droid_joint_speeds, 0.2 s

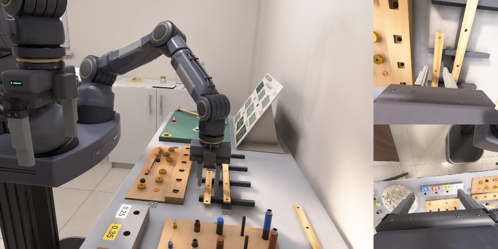R joints 16 -10 -15 113 -21 67 -25, 268 -421 255, 0 0 -100, 0 100 0, 110. L joints -25 74 12 63 -34 59 -37, 522 -107 29, 0 0 -100, 100 2 0, 37. Torso joints 531. Base. Camera 538 -801 430, -12 94 -31, 99 13 4

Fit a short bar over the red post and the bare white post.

[0.00, 0.00, 0.00, 0.00, 0.00, 0.00, 0.00, 0.00, 0.00, 0.01, 0.00, -0.02, 0.00, 0.01, -0.01, 0.67, 0.000, 0.000, 0.000, 0.00]
